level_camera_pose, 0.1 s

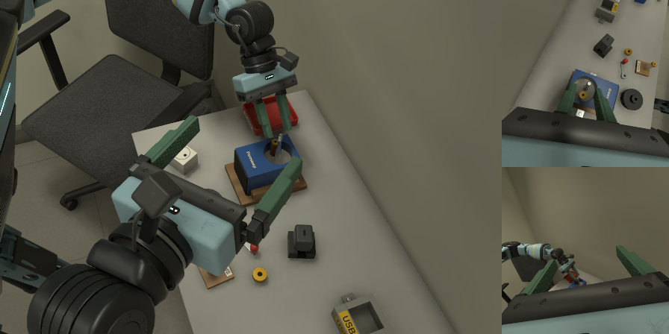R 3 388 302, 52 7 85, 85 -12 -51, 110. L 83 743 635, 30 80 -52, -87 0 -49, 33. Base. Camera 884, 3 81 59, 100 -4 0
R501597325552507585585488449110 L521686409530580448413500451033 B500500500

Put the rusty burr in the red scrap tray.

L521687409529580448413500451033
